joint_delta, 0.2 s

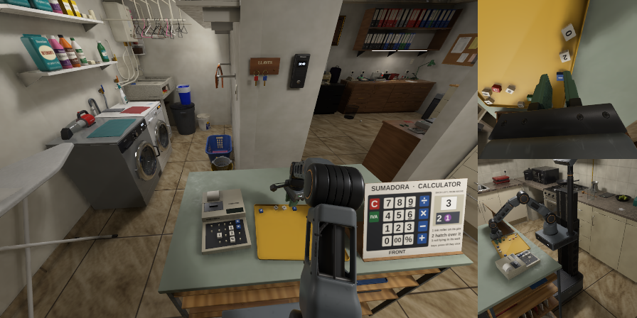R joints 16 38 91 1 52 64, 546 -138 76, -1 1 -100, 99 16 -1, 23. Torso joints 497. Base. Camera 28 158 702, 82 -7 -57, -9 -100 0

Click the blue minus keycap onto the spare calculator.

R521546473495479557500 B500500500
